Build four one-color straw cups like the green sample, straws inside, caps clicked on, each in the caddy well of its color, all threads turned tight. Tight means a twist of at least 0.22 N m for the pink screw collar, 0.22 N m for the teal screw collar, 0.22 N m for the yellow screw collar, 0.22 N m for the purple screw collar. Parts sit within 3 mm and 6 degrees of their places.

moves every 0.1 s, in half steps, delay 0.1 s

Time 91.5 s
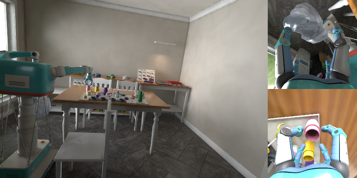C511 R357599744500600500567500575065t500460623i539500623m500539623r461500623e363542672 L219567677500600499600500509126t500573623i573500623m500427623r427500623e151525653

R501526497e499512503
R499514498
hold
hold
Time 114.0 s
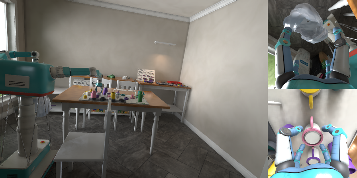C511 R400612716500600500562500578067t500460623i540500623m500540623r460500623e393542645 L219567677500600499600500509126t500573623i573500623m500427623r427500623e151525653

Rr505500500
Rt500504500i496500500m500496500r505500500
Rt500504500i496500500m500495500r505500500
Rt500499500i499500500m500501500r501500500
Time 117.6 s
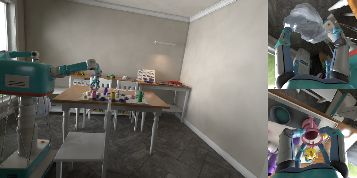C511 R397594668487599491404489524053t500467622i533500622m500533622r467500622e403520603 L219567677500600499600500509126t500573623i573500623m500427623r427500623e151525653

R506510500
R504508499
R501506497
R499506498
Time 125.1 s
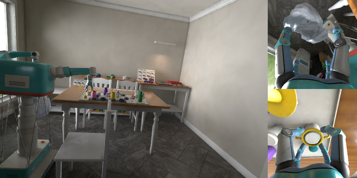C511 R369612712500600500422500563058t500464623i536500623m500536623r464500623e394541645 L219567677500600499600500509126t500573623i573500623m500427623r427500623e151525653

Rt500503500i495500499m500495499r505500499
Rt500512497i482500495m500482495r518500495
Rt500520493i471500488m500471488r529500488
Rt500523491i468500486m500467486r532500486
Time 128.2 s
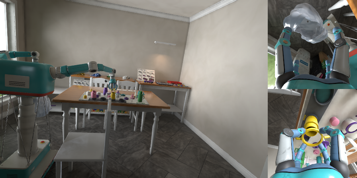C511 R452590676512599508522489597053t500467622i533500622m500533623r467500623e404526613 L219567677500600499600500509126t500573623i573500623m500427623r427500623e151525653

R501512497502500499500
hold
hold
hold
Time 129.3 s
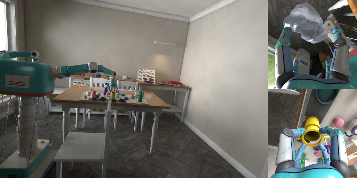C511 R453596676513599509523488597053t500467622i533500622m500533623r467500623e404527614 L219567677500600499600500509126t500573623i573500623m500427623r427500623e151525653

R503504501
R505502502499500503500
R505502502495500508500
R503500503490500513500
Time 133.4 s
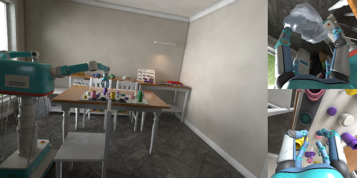C511 R422585683501600500525500597035t500476622i523500622m500523622r477500622e403524613 L219567677500600499600500509126t500573623i573500623m500427623r427500623e151525653

R392502521t500501500i498500500m500498500r502500500
R397502521499502503500t500507498i489500496m500489496r511500496
R402504519t500495503i508500504m500508504r492500504
R416508516500502500500
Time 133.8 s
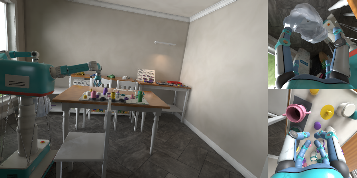C511 R398586688500600500526500597021t500481621i516500620m500516620r485500620e403524616 L219567677500600499600500509126t500573623i573500623m500427623r427500623e151525653

R432508512
R454510509
R474512504
hold
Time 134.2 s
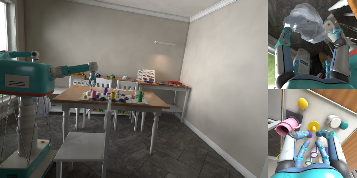C511 R383589691500600500527500596029t500478623i521500623m500521623r479500623e402526622 L219567677500600499600500509126t500573623i573500623m500427623r427500623e151525653

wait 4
R499498498
hold
hold
R502512499
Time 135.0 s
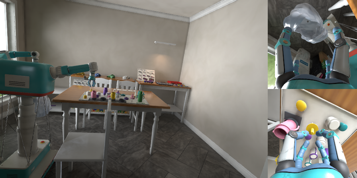C511 R382590691500600500527500596030t500478623i522500623m500522623r478500623e402526622 L219567677500600499600500509126t500573623i573500623m500427623r427500623e151525653

R502528499
R502536499
R502536499
R501532497
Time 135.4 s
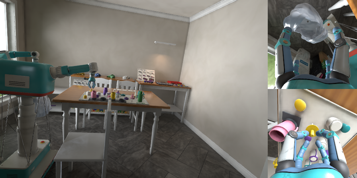C511 R382595692500600500527500596030t500478623i522500623m500522623r478500623e402528623 L219567677500600499600500509126t500573623i573500623m500427623r427500623e151525653

R499524498
R499512498
hold
hold
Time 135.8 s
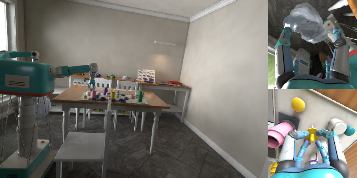C511 R382601691500600500527500596030t500478623i522500623m500522623r478500623e402529624 L219567677500600499600500509126t500573623i573500623m500427623r427500623e151525653

Rt500503500i497500500m500497500r503500500
Rt500504500i496500500m500496500r504500500
Rm500496500r504500500
Rt500504500i496500500m500495500r504500500
Rt500504500i496500500m500496500r504500500
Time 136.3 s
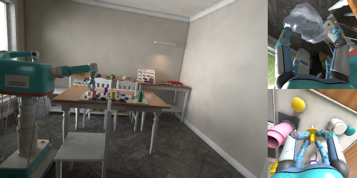C511 R382601691500600500527500596024t500481623i519500623m500519623r481500623e402529624 L219567677500600499600500509126t500573623i573500623m500427623r427500623e151525653

Rt500504500i496500500m500495500r504500500
Rt500504500i495500500m500495500r505500500
Rt500504500i495500500m500495500r505500500
Rt500504500i495500500m500495500r505500500
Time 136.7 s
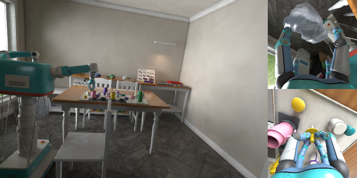C511 R382601691500600500527500596015t500486623i515500623m500514623r485500623e402529624 L219567677500600499600500509126t500573623i573500623m500427623r427500623e151525653

Rt500504500i495500500m500495500r505500500
Rt500501500i498500499m500498499r502500499
Rt500504498i493500496m500493496r507500496
Rt500507495i490500493m500489493r511500493
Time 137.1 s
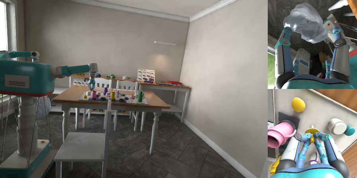C511 R382601691500600500527500596010t500488624i512500624m500512624r488500624e402529624 L219567677500600499600500509126t500573623i573500623m500427623r427500623e151525653

Rt500507496i490500494r510500494
Ri491500495m500490495r509500495
Rt500506497m500491495
hold
R501494497
R504478499
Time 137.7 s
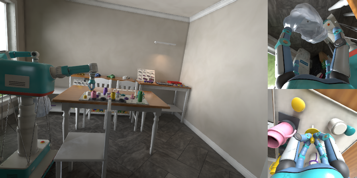C511 R382601691500600500527500596008t500489623i511500622m500511623r489500623e402529624 L219567677500600499600500509126t500573623i573500623m500427623r427500623e151525653

R512458498
R539442489
R566432483
R589438480500498500500
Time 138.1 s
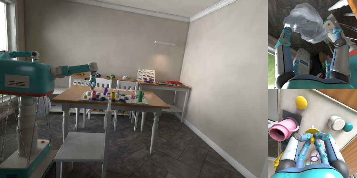C511 R388592690500600500527500596008t500489623i511500622m500511623r489500623e403526618 L218567677500600499600500509126t500573623i573500623m500427623r427500623e151525653

R603448477
R611458476500498500500
R615462475
R615464475500498500500
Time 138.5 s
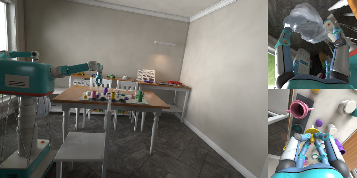C511 R411581685500600500526500597008t500489623i511500622m500511623r489500623e403523613 L219567677500600499600500509126t500573623i573500623m500427623r427500623e151525653

R613464475
R613466475
R611468476
R597472479501498497500
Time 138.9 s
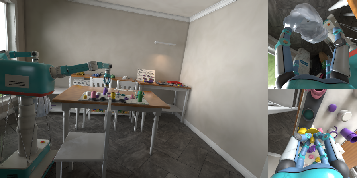C511 R433575680499600500525500597008t500489623i511500622m500511623r489500623e403524615 L219567677500600499600500509126t500573623i573500623m500427623r427500623e151525653

R581480481e493512548
R557492486500498500500e488510546
R535500491
R517502493
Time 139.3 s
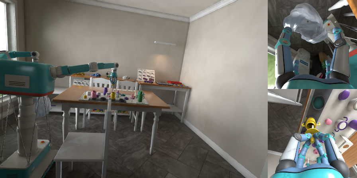C511 R452571676499600500523500597008t500489623i511500622m500511623r489500623e401528626 L219567677500600499600500509126t500573623i573500623m500427623r427500623e151525653

hold
hold
R500498500
hold
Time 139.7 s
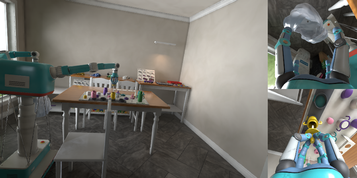C511 R453572676500600500523500597008t500489623i511500622m500511623r489500623e401528627 L219567677500600499600500509126t500573623i573500623m500427623r427500623e151525653

hold
hold
R502512499
R502528499
R502546499
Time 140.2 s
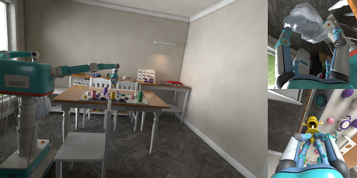C511 R453574676500600500523500597008t500489623i511500622m500511623r489500623e401528627 L219567677500600499600500509126t500573623i573500623m500427623r427500623e151525653

R502556499
R502558499
R499552498
R499538498
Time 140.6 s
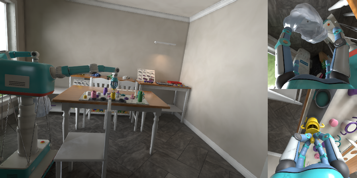C511 R453588676500600500523500597008t500489623i511500622m500511623r489500623e402532625 L219567677500600499600500509126t500573623i573500623m500427623r427500623e151525653

R499522498
R500510500i492499496
hold
hold
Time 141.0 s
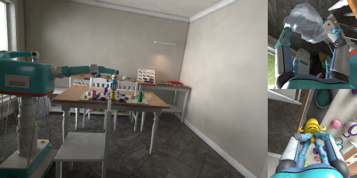C511 R453591676500600500523500597008t500489623i511500622m500511623r489500623e403533625 L219567677500600499600500509126t500573623i573500623m500427623r427500623e151525653

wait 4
R499502498
R501506497
R501508497
R500508500
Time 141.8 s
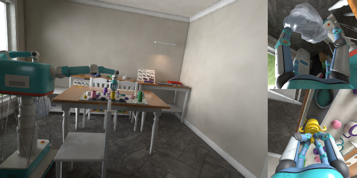C511 R454593676500600500523500597008t500489623i511500622m500511623r489500623e403533625 L219567677500600499600500509126t500573623i573500623m500427623r427500623e151525653

R500508500
R500508500
hold
hold
